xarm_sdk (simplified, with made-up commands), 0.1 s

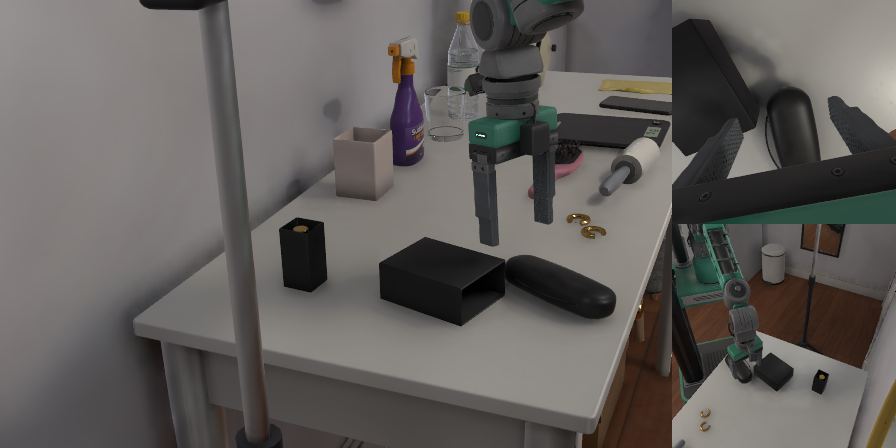R 97 -542 84, -2 8 -100, -95 -31 0, 90. Camera 642 393 547, -28 -88 -39, -94 33 -5
arm.set_servo_cartesian([97.3, -541.8, 83.9, -179.8, 4.7, -71.9])
arm.set_gripper_position(697)

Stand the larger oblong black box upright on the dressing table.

arm.set_servo_cartesian([113.2, -541.8, 93.8, -178.7, -4.8, -70.4])
arm.set_gripper_position(850)
